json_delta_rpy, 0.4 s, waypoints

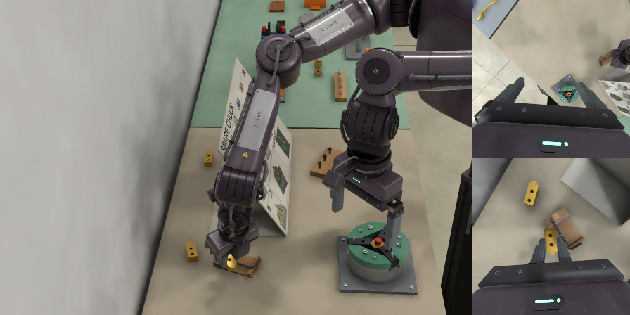R 559 -253 57, -5 -29 -96, -100 7 4, 22. L 506 81 368, 0 0 -100, 0 -100 0, 110. Base. Camera 1168 626 1161, -47 -64 -61, -78 63 -5

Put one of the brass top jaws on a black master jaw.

{"right": {"position": {"x": -78.8, "y": 113.5, "z": 45.4}, "rotation": {"roll": 7.0, "pitch": -0.9, "yaw": 21.2}, "grip": 0.00}, "left": {"position": {"x": -0.4, "y": 0.4, "z": 0.0}}, "base": {"forward": 0.0, "left": 0.2, "turn_left": 0.0}}
